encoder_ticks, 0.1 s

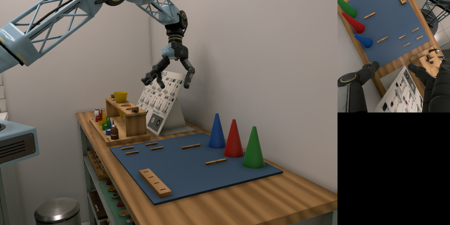R joints 26 51 39 66 -37 94 -107, 795 -132 239, -33 -17 -93, -49 87 1, 77, tips 0 -51 176, 30 123 159, 0 49 178, -30 125 157. Torso joints 525. Base. Camera -261 -901 411, 78 59 -22, 60 -80 -4
2339,2623,2491,2801,1632,3116,827,77,0,-51,176,30,123,159,0,49,178,-30,125,157,525,0,0,2048

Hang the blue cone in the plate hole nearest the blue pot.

2321,2634,2476,2806,1520,3150,673,78,0,-52,176,30,125,157,0,49,178,-30,124,157,525,0,0,2048
